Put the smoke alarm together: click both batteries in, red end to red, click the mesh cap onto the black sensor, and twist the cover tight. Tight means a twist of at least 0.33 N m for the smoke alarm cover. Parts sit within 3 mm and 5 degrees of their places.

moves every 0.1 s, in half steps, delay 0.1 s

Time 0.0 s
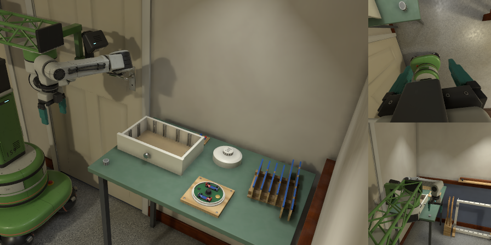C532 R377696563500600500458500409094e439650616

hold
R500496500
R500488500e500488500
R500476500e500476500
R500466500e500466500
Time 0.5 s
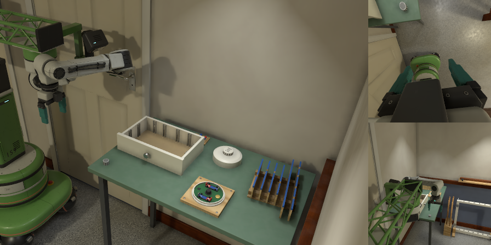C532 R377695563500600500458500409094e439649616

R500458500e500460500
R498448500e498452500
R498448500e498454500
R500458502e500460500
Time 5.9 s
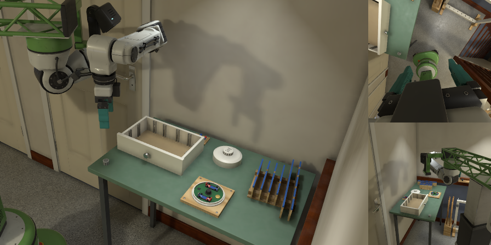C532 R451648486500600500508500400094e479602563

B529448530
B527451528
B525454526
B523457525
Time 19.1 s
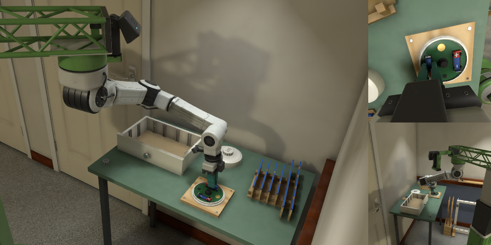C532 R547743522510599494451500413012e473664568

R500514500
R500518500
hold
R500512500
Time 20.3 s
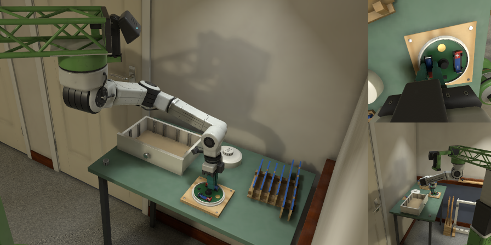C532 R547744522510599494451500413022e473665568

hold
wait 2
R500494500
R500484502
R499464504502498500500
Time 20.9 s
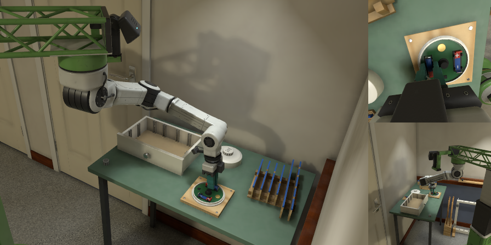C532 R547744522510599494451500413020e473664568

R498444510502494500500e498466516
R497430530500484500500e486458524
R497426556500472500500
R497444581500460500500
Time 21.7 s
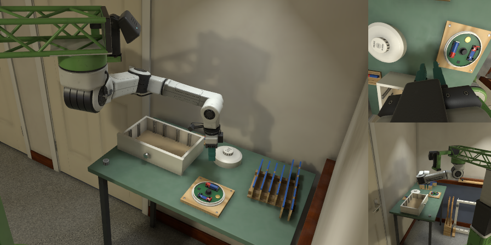C532 R545725548511599500494500400020e463654576

R495500609500446500500e470498509
R493500608500446500500e479498507
R495500609500446500500e483496505
R495498609500446500500e493496503
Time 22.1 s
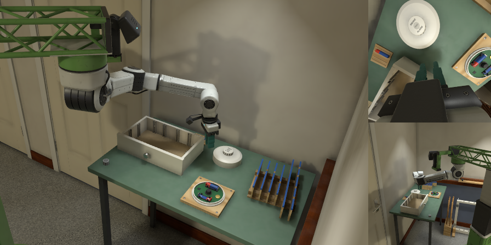C532 R544725571511599503533500406020e457653578

R495500609502446500500e500496500
R493504608502446500500e504496499
R493512608500446500500
R496528605500446498500
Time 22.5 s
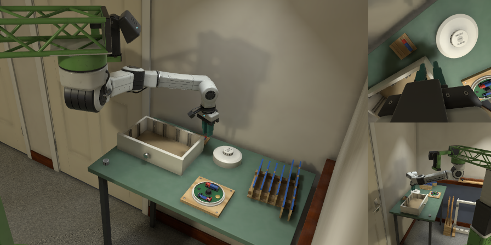C532 R543725594508599507568500426020e457653578

R497544597502450498500
R496556576502462500500
R498554554502474500500
R500540528502486500500
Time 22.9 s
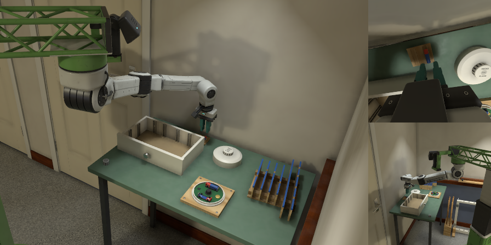C532 R542735613505599509588500452020e465656575

R500522510
hold
R500502500500500498500
hold
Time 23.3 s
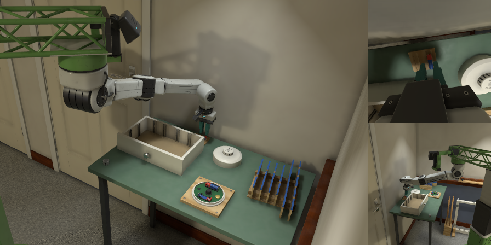C532 R542739616505599510590500456020e469658572

R500500500500500500500
R500498498
hold
hold
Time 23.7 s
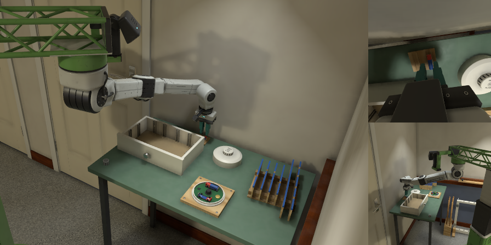C532 R542739616505599510590500456020e469658572

hold
R500502500
R500508498500502500500
R500520498
R500532498
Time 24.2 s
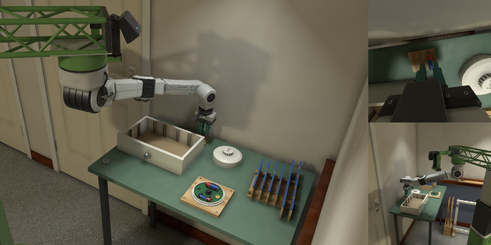C532 R542741615505599510589500455020e469659572

R500536500
R500534500
R498524500
R500514500
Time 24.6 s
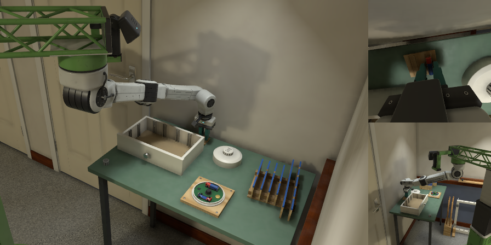C532 R542748615505599510589500455020e472662569

R500504500
hold
R498498500500500500480
R500500500
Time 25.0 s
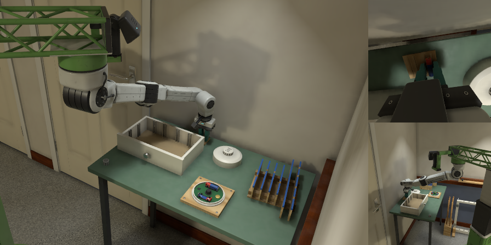C532 R542749615505599510589500455020e472663569

hold
hold
hold
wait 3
R500492500
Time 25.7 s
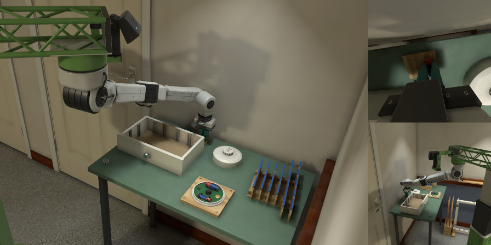C532 R542749615505599510589500455012e473663568

R500482500
R498458500e481476519
R499432496500502500500
R499412484500508500500
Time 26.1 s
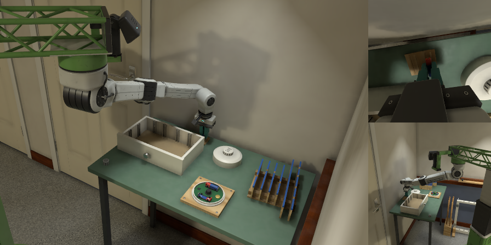C532 R542743615505599510589500455012e471661570

R500406464500516500500
R498418433500528500500e449466530
R497440406498538502500e454474523
R495466388498546502500e463490514
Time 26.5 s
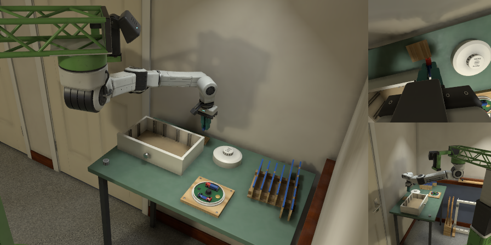C532 R542725605507599510581500442012e460653577

R496486382498550502500e472500508
R497498380498552500500e481506503
R497500380498550500500e492504501
R497500380500550500500e502504498
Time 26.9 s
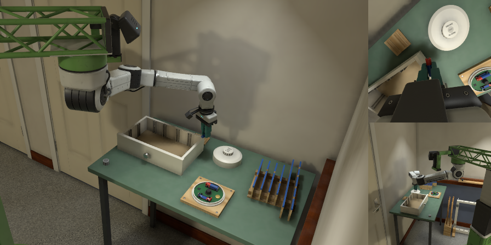C532 R541722581510599507556500417012e454652580

R497500380500552502500e509504497
R497502380500550502500e517504495
R496500382498550500500e521504493
R494500382498550500500e528506490
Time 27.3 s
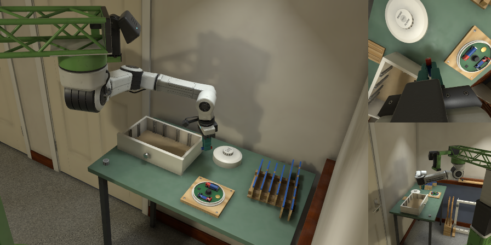C532 R540722555511599503522501402012e455652579

R494500382500550500500e536504488
R496504382500550500500e545502485
R496514384500550502500
R496534386500548502500
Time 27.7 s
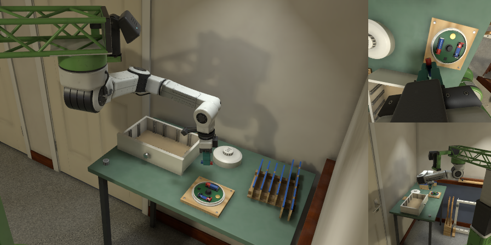C532 R539723530512599499485501401012e462653577

R495554390500546500500
R496564410498538500500e542536466
R496562437498526500500e531532470
R497546465500514500500
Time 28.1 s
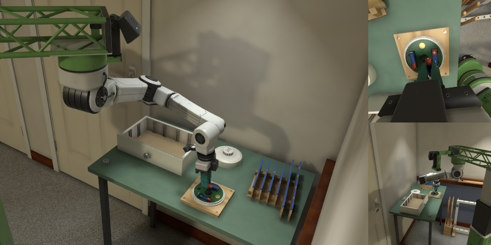C532 R538735509510599495455500410012e473659570

R500524486
R500508498
hold
hold
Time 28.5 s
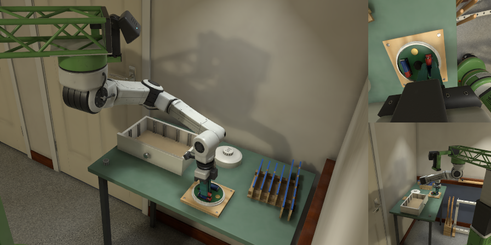C532 R538740506510599495452500412012e476663567

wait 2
R500502500
R498506500498502500500
R498508500
R500510500
R500510500
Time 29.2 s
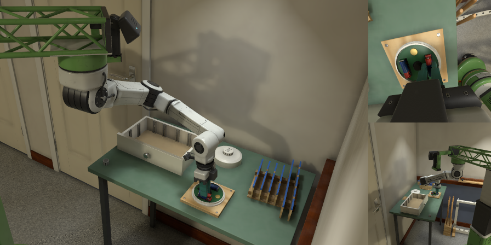C532 R538741506510599494451500413012e475664567

R500510500
R500508500
R500508498
R500510500500500498500
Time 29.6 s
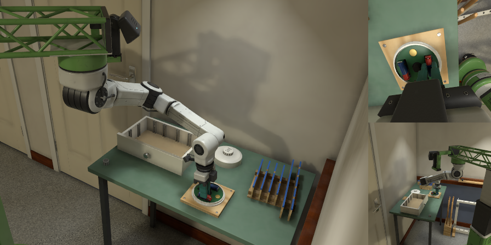C532 R538743506510599494451499413012e475665566

R500514500
R500516500
R500516500
R500514500
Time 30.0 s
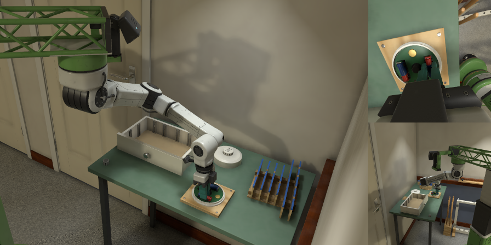C532 R538744506510599494451500413012e474666566

hold
hold
R500508500
R500502500500500500510
R500502500500500500508
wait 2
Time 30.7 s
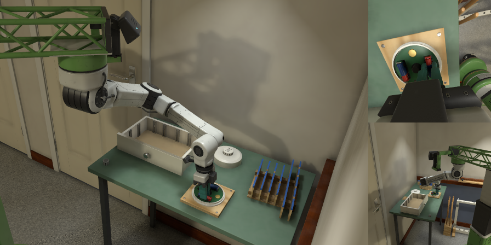C532 R538744506510599494451500413018e475666566

hold
R500498500
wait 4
R500492500500500500518
R500484500
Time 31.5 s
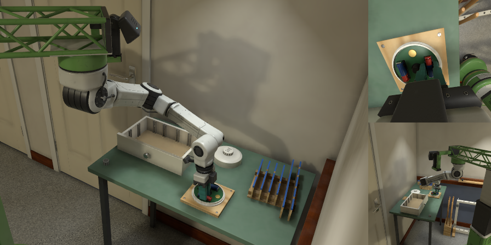C532 R538744506510599494451500413020e475666566

R496468501502498500500
R489456504502496500500e498472514
R469460515500490502500e478476523
R447474528500482502500e453484531
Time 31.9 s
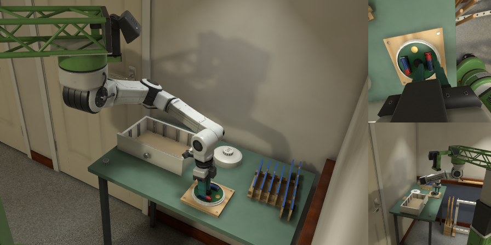C532 R536737507510599495453501412033e474662568

R421488538500474502500
R406496546502468502500
R399500551501464504500
R399500553501464504500
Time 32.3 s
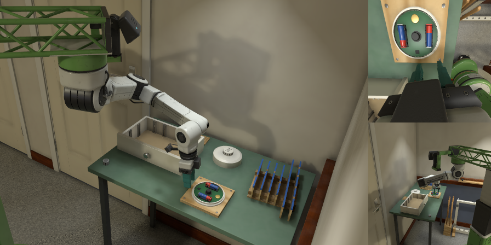C532 R519735516510599498472500404038e460661575

R397500553499464504500
R395500552499464504500e378484515
R397500553501466504500
R397500551501466504500
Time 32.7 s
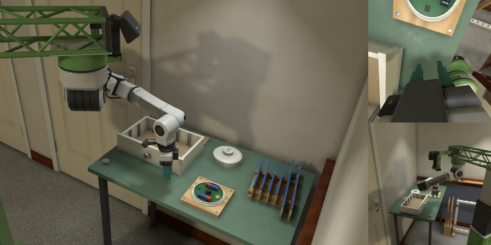C532 R497735527508600500498500400038e434659580

R397500551499464504500
R397500551499464504500
R397500551499466504500
R397500551499466504500
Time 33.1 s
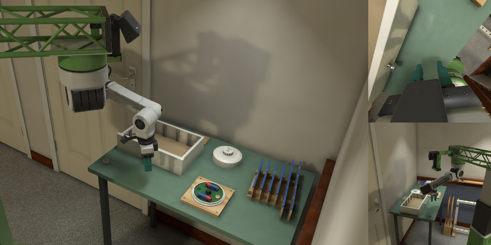C532 R475735538505600501524500403038e406654577

R397500551499464504500
R397500553497464504500
R397500553497466504500
R399500551499466504500
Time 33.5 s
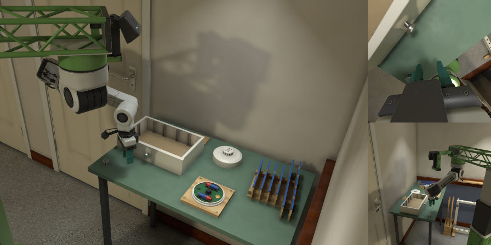C532 R453735549503600501549500413038e380645567

R401504547500466502500
R408510546498468502500
R428518535498474502500
R452524525500484502500
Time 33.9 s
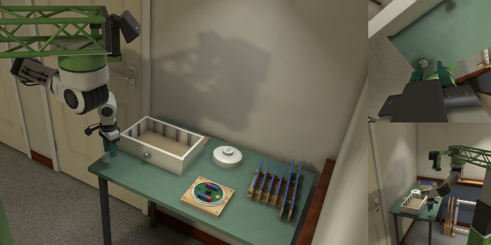C532 R433736559501600500568500427038e362636552

R476520512500492502500
R491512505
hold
R500502500
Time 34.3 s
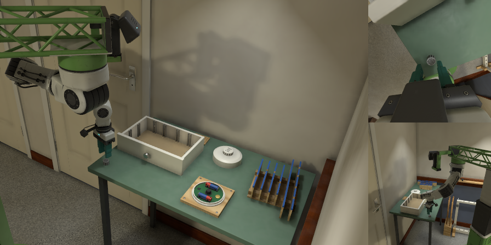C532 R428740561500600500572500431038e359637549

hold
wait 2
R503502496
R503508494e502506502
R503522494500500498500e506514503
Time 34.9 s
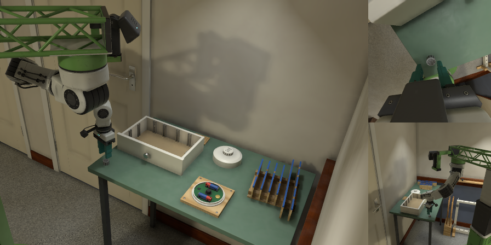C532 R428741561500600500572500431038e359638549

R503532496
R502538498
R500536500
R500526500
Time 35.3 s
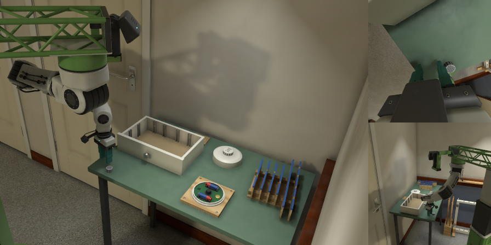C532 R428748560501600500572499431038e360642549

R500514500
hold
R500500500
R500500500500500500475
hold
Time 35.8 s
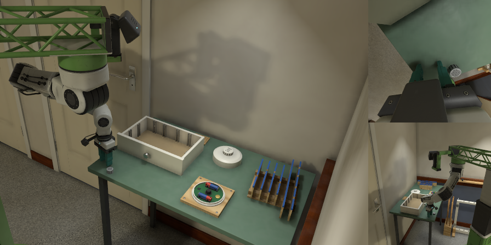C532 R428751561501600500572500431038e361645549

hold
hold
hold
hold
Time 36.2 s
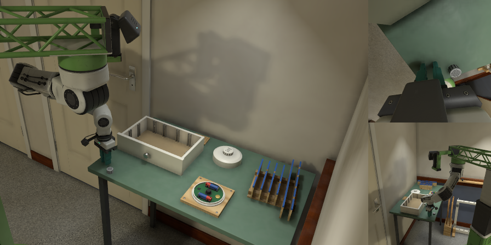C532 R428751561501600500572499431014e361645549

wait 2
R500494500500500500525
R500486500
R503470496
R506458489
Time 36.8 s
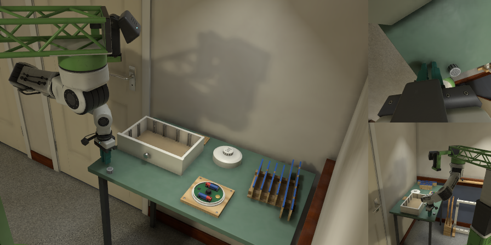C532 R428749561501600500572499431013e361644549

R515458472
R524466453
R527478444
R527490446
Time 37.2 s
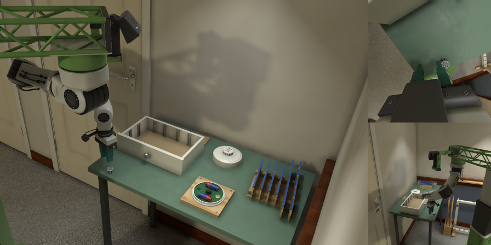C532 R431741555501600500572500431038e360640549

R520498461
R512500478
R504500490
hold
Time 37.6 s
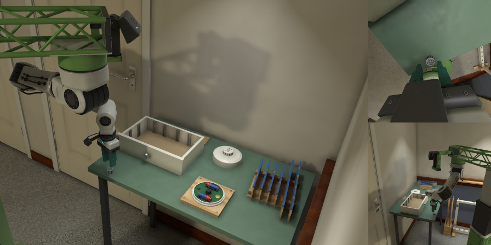C532 R436740546501600500572500431038e361644550

hold
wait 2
R500504500
R500510500500500502500
R500522500
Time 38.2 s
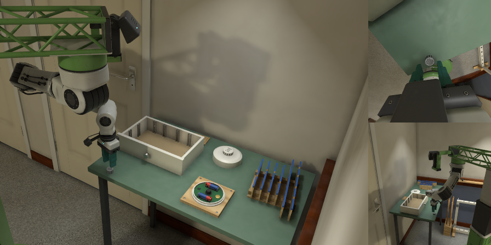C532 R436740546501600500572500431038e361644550

R500532500
R500538500
R500538500
R500528498
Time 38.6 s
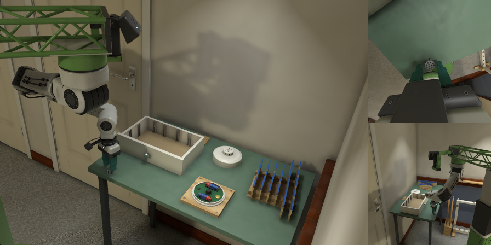C532 R436747546500600500572500431038e363649550

R500514500
hold
hold
R500500500500500500475
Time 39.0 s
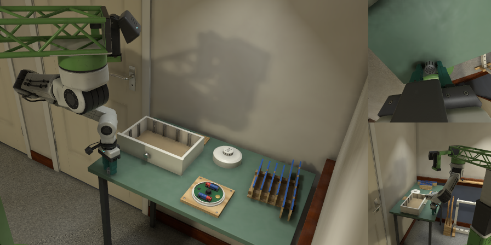C532 R436751546500600500572500431038e363652550

hold
hold
hold
hold
hold
